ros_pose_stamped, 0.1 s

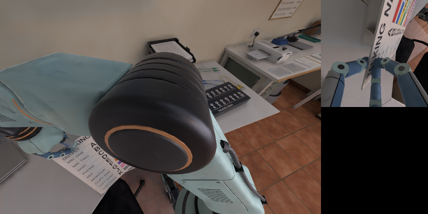R 284 459 988, -1 -1 -100, -99 -16 1, 4, tips 0 -15 147, 8 3 146, -3 5 145. Base. Camera 54 184 1394, 58 -21 -79, -34 -94 0
pose: {position: {x: 0.2844, y: 0.4592, z: 0.9881}, orientation: {x: 0.761, y: -0.649, z: 0.001, w: 0.006}}
gripper: {position: 0.0036}
thumb: {thumb_x: 0.0000, thumb_y: -0.0151, thumb_z: 0.1471}
index: {index_x: 0.0077, index_y: 0.0025, index_z: 0.1465}
middle: {middle_x: -0.0031, middle_y: 0.0053, middle_z: 0.1453}
base: {forward: 0.0000, left: 0.0000, turn_left: 0.000}

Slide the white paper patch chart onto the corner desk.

pose: {position: {x: 0.2705, y: 0.4942, z: 0.9881}, orientation: {x: 0.769, y: -0.639, z: -0.001, w: 0.002}}
gripper: {position: 0.0002}
thumb: {thumb_x: 0.0000, thumb_y: -0.0048, thumb_z: 0.1424}
index: {index_x: -0.0039, index_y: -0.0025, index_z: 0.1398}
middle: {middle_x: 0.0043, middle_y: -0.0026, middle_z: 0.1398}
base: {forward: 0.0001, left: -0.0002, turn_left: -0.001}
